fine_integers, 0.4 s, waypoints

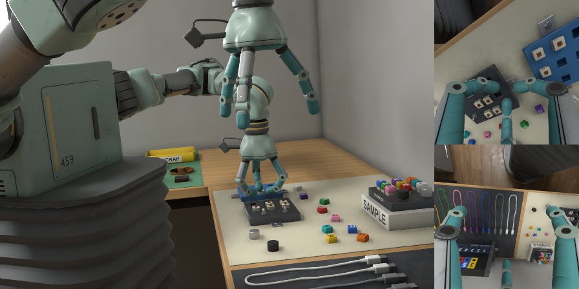R 452 -18 286, 0 0 -100, 0 100 0, 142, tips 0 -82 147, 71 41 147, -71 41 147. L 318 383 35, 0 0 -100, -43 90 0, 27, tips 0 21 133, 19 -11 133, -19 -10 133. Base. Camera 662 -716 374, -37 91 -18, 93 36 -9
45186,-1761,28604,-44,-31393,9,14210,0,-8183,14668,7070,4080,14674,-7069,4080,14674,31839,38345,3465,-6962,30611,7,2682,0,2131,13289,1894,-1053,13302,-1864,-1021,13292,0,0,0

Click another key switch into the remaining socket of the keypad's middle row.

45194,-1747,28591,-45,-31394,31,14210,0,-8180,14669,7068,4079,14675,-7068,4079,14675,25467,46212,2695,-6964,30621,48,2757,0,2158,13293,1907,-1051,13304,-1921,-1034,13286,-15,15,0
